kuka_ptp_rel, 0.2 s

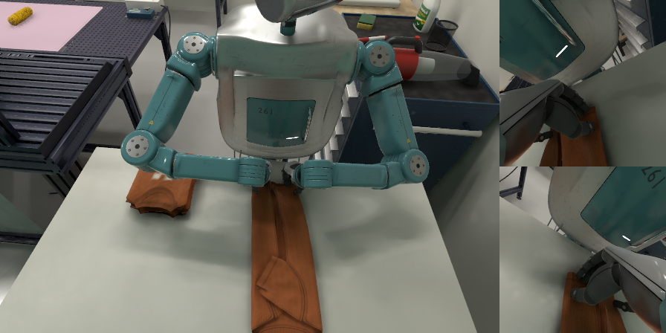R joints 73 26 -84 113 100 -83 -75, 287 -51 20, 0 0 -100, -93 37 0, 23, tips 15 27 125, 21 66 125, 4 66 125. L joints 57 25 -67 115 91 -97 -72, 287 56 19, 0 0 -100, 91 42 0, 22, tips 15 -28 124, 21 -65 125, 4 -66 125. Torso joints 243. Base. Camera 820 -66 751, -64 -2 -77, -5 100 1

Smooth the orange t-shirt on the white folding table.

R: PTP_REL {A1 -0.17, A2 -0.09, A3 -0.11, A4 -0.44, A5 -0.17, A6 0.04, A7 -0.39}
L: PTP_REL {A1 -0.17, A2 -0.04, A3 -0.17, A4 -0.37, A5 -0.27, A6 0.14, A7 -0.39}
L: GRIP(22.5)
